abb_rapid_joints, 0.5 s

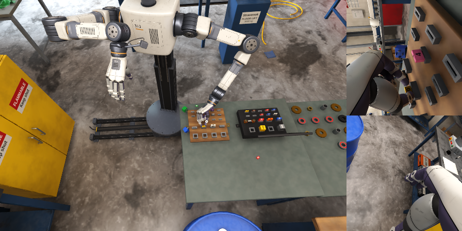R joints 113 18 -84 100 -103 94 -98, 521 19 1380, 0 0 -100, 100 0 0, 96, tips 15 -12 123, 21 106 124, 4 106 125, -13 107 122, -28 104 102. L joints -29 73 -27 106 -112 -18 104, 385 380 918, 73 21 -65, -32 95 -5, 4, tips 15 -33 124, 16 -60 125, 6 -44 73, -10 -41 63, -21 -39 58. Torso joints 891. Base. Camera 977 354 2019, -48 -14 -86, -21 98 -4
T_ROB_R: MoveAbsJ [113.2,17.7,-84.5,100.3,-102.8,93.5,-98.4], vmax, fine, tool0;
T_ROB_R: g_MoveTo 96.0;
T_ROB_R: Set_thumb [15.0,-12.0,123.1];
T_ROB_R: Set_index [21.1,105.6,124.2];
T_ROB_R: Set_middle [4.0,106.3,125.3];
T_ROB_R: Set_ring [-12.5,106.7,121.6];
T_ROB_R: Set_little [-28.1,104.4,102.2];
T_ROB_L: MoveAbsJ [-29.5,73.2,-27.2,105.9,-112.2,-17.9,103.8], vmax, fine, tool0;
T_ROB_L: g_MoveTo 4.1;
T_ROB_L: Set_thumb [14.9,-32.9,124.1];
T_ROB_L: Set_index [15.6,-60.4,125.5];
T_ROB_L: Set_middle [6.2,-43.7,73.5];
T_ROB_L: Set_ring [-9.9,-40.6,62.7];
T_ROB_L: Set_little [-21.2,-39.5,58.1];
Set_torso [891.2];
Set_base [0.0,0.0,0.0];

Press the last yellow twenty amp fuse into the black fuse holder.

T_ROB_L: MoveAbsJ [-35.1,77.2,-22.1,109.9,-105.1,-18.8,99.3], vmax, fine, tool0;
T_ROB_L: g_MoveTo 4.9;
T_ROB_L: Set_thumb [15.4,-33.1,124.2];
T_ROB_L: Set_index [15.4,-60.7,125.7];
T_ROB_L: Set_middle [6.7,-42.9,74.2];
T_ROB_L: Set_ring [-9.9,-40.7,66.1];
T_ROB_L: Set_little [-20.9,-39.3,59.4];
